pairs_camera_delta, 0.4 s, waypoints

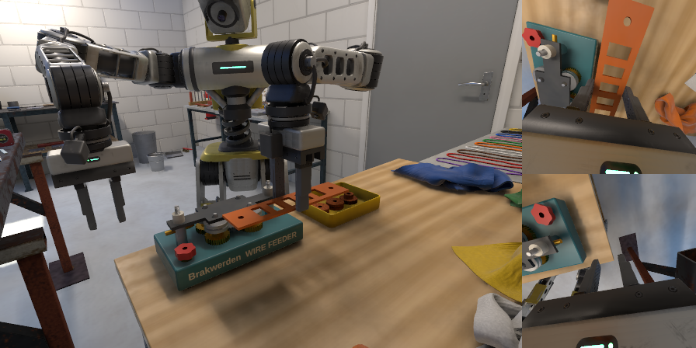R -259 73 489, 4 95 32, -84 21 -50, 33. L 48 38 488, 5 95 32, 55 25 -80, 52. Base. Camera 327, -5 -95 -32

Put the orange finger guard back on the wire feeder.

R: position x=+0 y=+0 z=+0 | L: position x=-92 y=-26 z=+40 rotation rx=+0.2 ry=+0.1 rz=+0.1 grip=-10 | base forward=+0 left=+0 turn_left=+0.0
